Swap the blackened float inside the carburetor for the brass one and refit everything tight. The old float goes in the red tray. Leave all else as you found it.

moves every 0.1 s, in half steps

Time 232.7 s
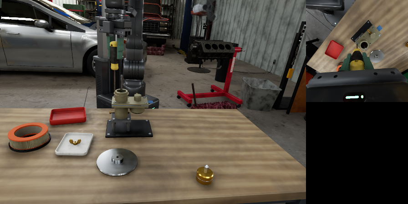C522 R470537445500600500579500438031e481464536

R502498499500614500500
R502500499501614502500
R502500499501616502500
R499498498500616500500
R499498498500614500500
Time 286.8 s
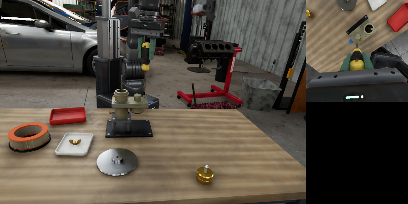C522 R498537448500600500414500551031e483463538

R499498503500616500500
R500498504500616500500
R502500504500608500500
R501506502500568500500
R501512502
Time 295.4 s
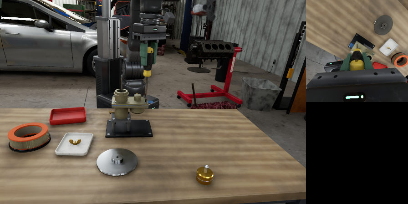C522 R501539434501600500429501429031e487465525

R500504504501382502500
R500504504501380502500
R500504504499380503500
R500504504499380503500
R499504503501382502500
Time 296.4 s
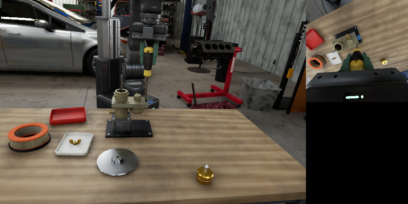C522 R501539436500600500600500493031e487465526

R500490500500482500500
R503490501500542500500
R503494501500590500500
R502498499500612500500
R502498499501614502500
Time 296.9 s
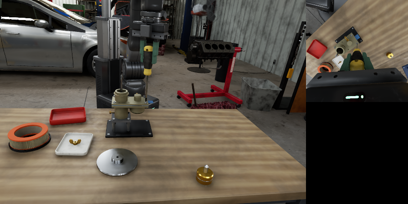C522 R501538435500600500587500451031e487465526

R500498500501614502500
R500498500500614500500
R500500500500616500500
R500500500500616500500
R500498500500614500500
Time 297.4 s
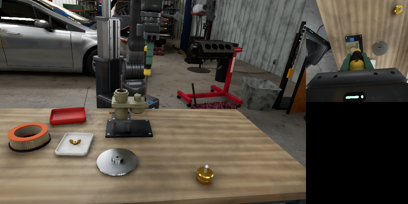C522 R501538435500600501499501400031e487465525

R498498501500614500500
R498498501500616500500
R497498499500616500500
R498498501501614502500
R498500501501614502500
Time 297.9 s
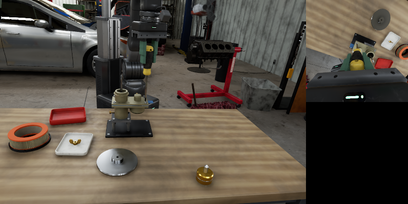C522 R500538434500600501412500452031e487465525

R499498503500616500500
R497498504500616500500
R497498504500616500500
R497500504498614501500
R498498505498614501500
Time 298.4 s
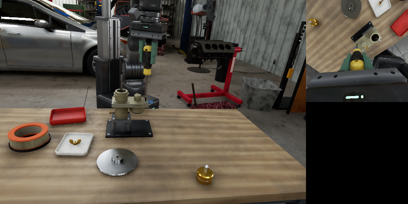C522 R500538434500600500411500545031e487465525

R500498504500616500500
R500498504500616500500
R500500504500608500500
R502506504500568500500
R501512502
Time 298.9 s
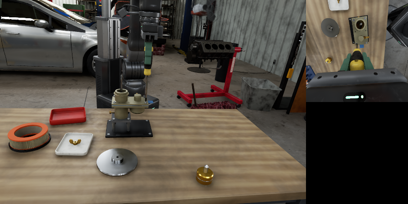C522 R500538435500600500493500600031e487465526

R501510502
R500504504500500500500
hold
hold
R500504500502452499500
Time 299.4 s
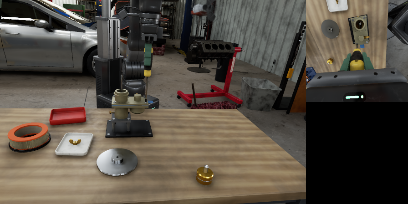C522 R500539435500600499495501600031e487465526

R500504500502404499500
R500504500500384500500
R503504501501382502500
R502504499501382502500
R502504499503384501500
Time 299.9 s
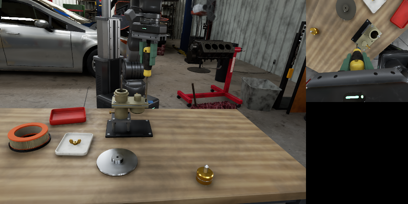C522 R500539435501600499414501552031e487465525

R501504502503384501500
R501504502501382502500
R502504504501382502500
R502504504501382502500
R502504504501382502500
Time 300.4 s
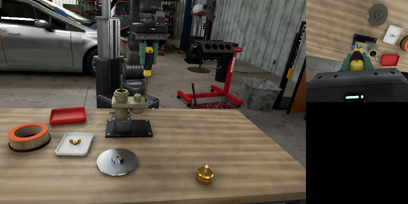C522 R501539434501600500413501450031e487465525

R502504504501382502500
R502504504501382502500
R502504504501382502500
R500504504501384502500
R500504504501384502500
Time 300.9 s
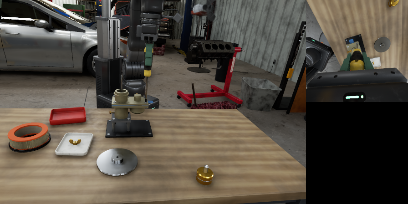C522 R501539435500600500502500400031e487465525

R497504504500382500500
R497504504500382500500
R497504504498382501500
R499504503498382501500
R499504503498382501500
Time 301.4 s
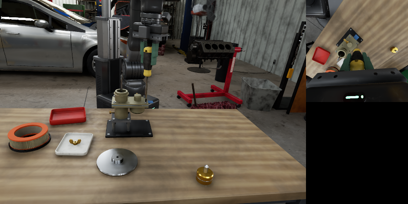C522 R501539436500600500589500454031e487465526

R498502501500390500500
R498496501500430500500
R501490502500482500500
R501490502498542501500
R501494502498588501500
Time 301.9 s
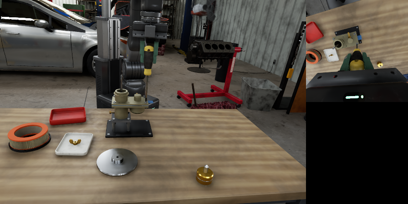C522 R501538436500600500600500490031e487465526

R502498499500610500500
R502498499500614500500
R502498499500616500500
R502498499500616500500
R500500500500614500500
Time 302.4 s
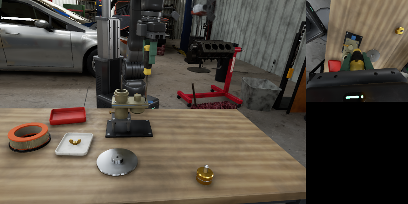C522 R501537435500600500541500409031e487465525

R500500500500614500500
R500498500500616500500
R498498501500616500500
R497498499500616500500
R498498501500614500500
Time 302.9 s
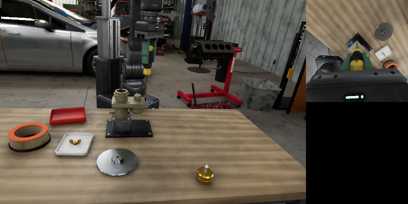C522 R501537435500600500449500414031e487465525

R498500501500614500500
R496498502500616500500
R496498502500616500500
R497498504500614500500
R500500504500614500500
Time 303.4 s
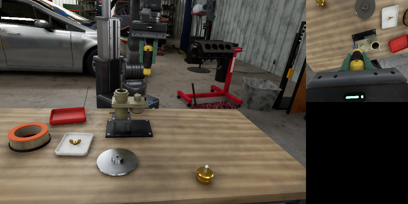C522 R500537434500600500401500514031e487465525

R500498504500616500500
R499498503500616500500
R497498504500616500500
R498500505498614501500
R501500506498606501500
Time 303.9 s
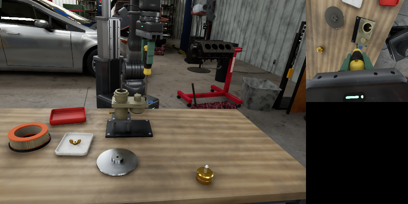C522 R499537435500600500465500594031e487465526

R502506504500568500500
R501510502500526500500
R501508502
hold
R499504503
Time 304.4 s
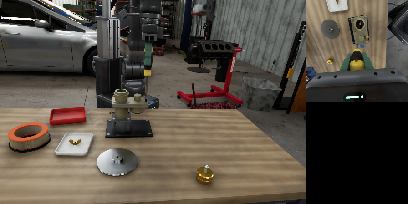C522 R500539435500600499495501600031e487465526

hold
R499504503502492499500
R501504502502452499500
R500504500501408502500
R502504499501388502500
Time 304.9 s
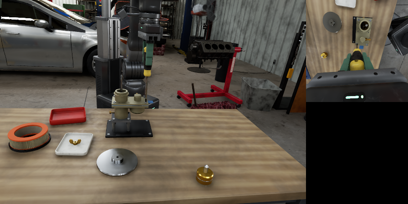C522 R500539435500600499462501593031e487465526

R502504499503384501500
R502504499503382501500
R501504502500382500500
R501504502500382500500
R501504502501382502500
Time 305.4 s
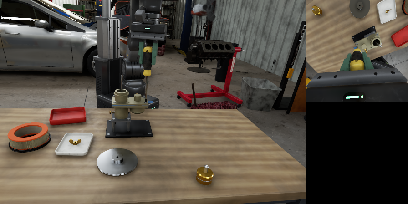C522 R500539434501600499401501512031e487465525

R503504501501382502500
R503504501501384502500
R502504504501384502500
R502504504501382502500
R502504504501382502500
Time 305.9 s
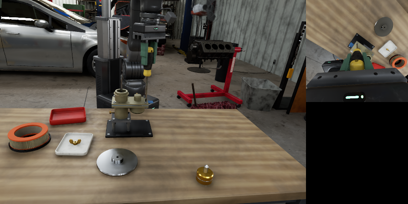C522 R501539434501600500434501425031e487465525

R502504504501382502500
R500504504501382502500
R500504504500382500500
R498504505500382500500
R497504504498384501500
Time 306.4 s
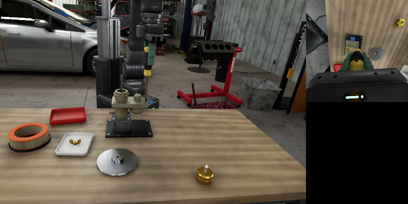C522 R501539435500600500544500410031e487465525

R499504503498384501500
R499504503501382502500
R499504503501382502500
R497502504500390500500
R496496502500430500500
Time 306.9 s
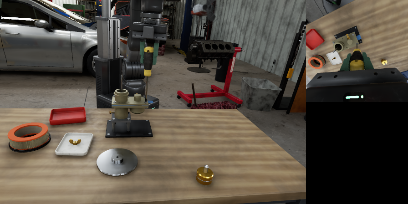C522 R501538436500600500600500493031e487465526

R498490501500480500500
R501490502500542500500
R503494501498590501500
R503498501500610500500
R502498499500614500500
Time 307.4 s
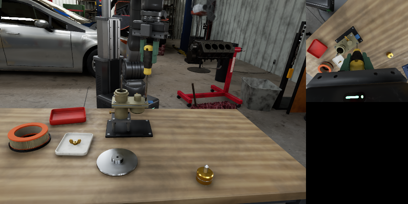C522 R501537435500600500588500452031e487465526

R502500499500616500500
R502500499500616500500
R500498500500614500500
R500498500500614500500
R500498500500616500500
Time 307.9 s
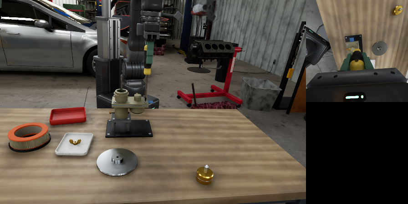C522 R501537435500600500511500401031e487465525

R497498499500616500500
R497498499500614500500
R498500501500614500500
R498500501500616500500
R496498502500616500500
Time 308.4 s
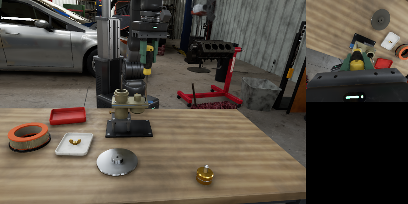C522 R500537434500600500412500452031e487465525

R497498504500616500500
R497498504500614500500
R499498503500614500500
R499498503500616500500
R500498504500616500500
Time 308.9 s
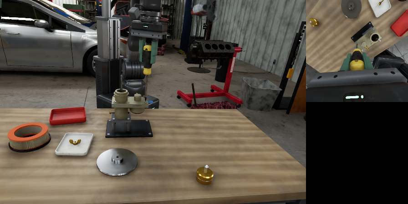C522 R500537434500600500416500554031e487465525

R498498505500614500500
R500500504500614500500
R500500504500608500500
R500506504498568501500
R500510504498526501500
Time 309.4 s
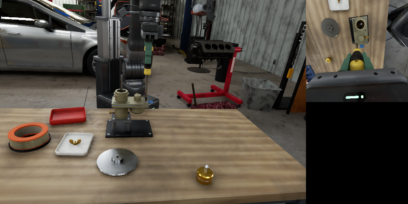C522 R500538435500600500493500600031e487465526

R501508502
hold
hold
R500504500502452499500
R500504500502404499500
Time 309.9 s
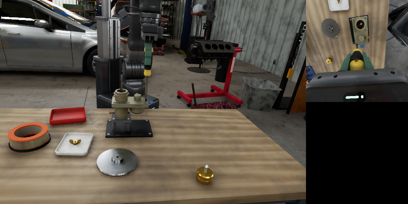C522 R500539435500600499483501598031e487465526

R500504500500384500500
R503504501500382500500
R502504499501382502500
R502504499503382501500
R503504501503384501500
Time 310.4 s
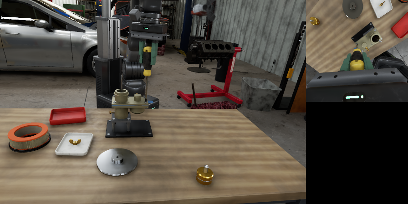C522 R500538434501600499405501532031e487465525

R501504502501384502500
R502504504501382502500
R502504504501382502500
R502504504501382502500
R502504504501382502500
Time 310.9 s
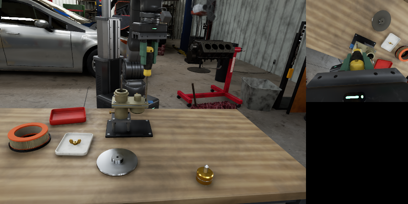C522 R501538434501600500426500433031e487465525

R502504504501382502500
R502504504501382502500
R499504503501384502500
R499504503501384502500
R497504504499382503500
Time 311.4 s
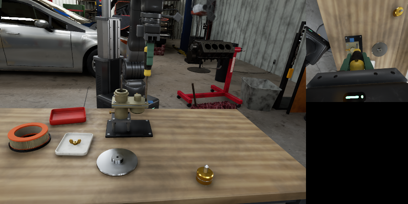C522 R501538435501600500513500401031e487465525

R498504505498382501500
R497504504498382501500
R499504503501382502500
R498504501501384502500
R496502502500392500500
